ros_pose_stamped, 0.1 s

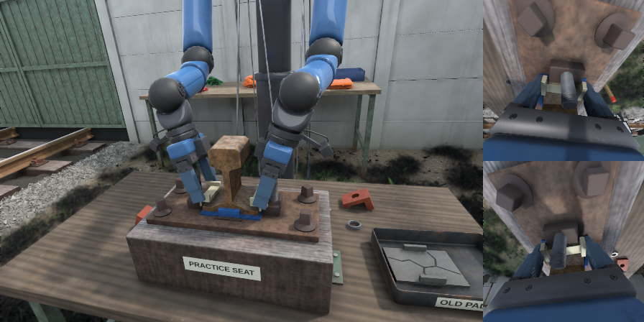R 573 -56 183, 10 31 -94, -99 -2 -11, 77. L 571 82 182, 11 -31 -94, 99 2 11, 77. Base. Camera 1072 192 486, -87 -27 -40, -27 96 -7
right_pose: {position: {x: 0.5733, y: -0.0562, z: 0.1831}, orientation: {x: -0.709, y: 0.685, z: 0.074, w: 0.151}}
right_gripper: {position: 0.0772}
left_pose: {position: {x: 0.5705, y: 0.0822, z: 0.1822}, orientation: {x: 0.697, y: 0.697, z: -0.073, w: 0.152}}
left_gripper: {position: 0.0772}
base: {forward: 0.0000, left: 0.0000, turn_left: 0.000}

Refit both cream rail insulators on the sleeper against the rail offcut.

right_pose: {position: {x: 0.5756, y: -0.0561, z: 0.1797}, orientation: {x: -0.705, y: 0.691, z: 0.103, w: 0.122}}
right_gripper: {position: 0.0672}
left_pose: {position: {x: 0.5733, y: 0.0823, z: 0.1790}, orientation: {x: 0.693, y: 0.703, z: -0.100, w: 0.124}}
left_gripper: {position: 0.0676}
base: {forward: -0.0001, left: 0.0000, turn_left: 0.000}
